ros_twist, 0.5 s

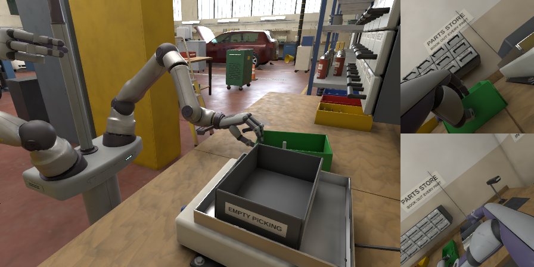R 286 -238 370, 64 73 -25, 76 -64 6, 106, tips 16 -12 136, 28 115 137, 5 116 138, -11 31 88. L 717 105 53, 77 -6 -64, -64 5 -77, 12, tips 17 -34 136, 24 -66 137, 6 -59 137, -11 -28 71. Camera 853 -633 391, -40 83 -39, 90 43 -2

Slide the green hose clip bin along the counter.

right_twist: {linear: {x: 0.000, y: 0.000, z: 0.000}, angular: {x: 0.00, y: 0.00, z: 0.00}}
right_gripper: {position: 0.106}
right_thumb: {thumb_x: 0.000, thumb_y: 0.000, thumb_z: 0.000}
right_index: {index_x: 0.000, index_y: 0.000, index_z: 0.000}
right_middle: {middle_x: 0.000, middle_y: 0.000, middle_z: 0.000}
right_ring: {ring_x: 0.000, ring_y: 0.000, ring_z: 0.000}
left_twist: {linear: {x: -0.121, y: -0.033, z: -0.001}, angular: {x: 0.00, y: 0.00, z: 0.00}}
left_gripper: {position: 0.000}
left_thumb: {thumb_x: -0.001, thumb_y: -0.006, thumb_z: -0.002}
left_index: {index_x: -0.002, index_y: 0.005, index_z: -0.001}
left_middle: {middle_x: 0.000, middle_y: 0.000, middle_z: 0.000}
left_ring: {ring_x: 0.000, ring_y: 0.002, ring_z: -0.002}
